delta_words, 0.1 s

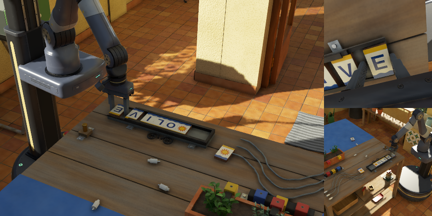R -159 936 1393, 1 100 0, -89 1 45, 51. Base. Camera 962, 0 56 83, 100 0 0

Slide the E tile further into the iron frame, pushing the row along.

R right 22 up 1 near 11 tipaway 0 close 1
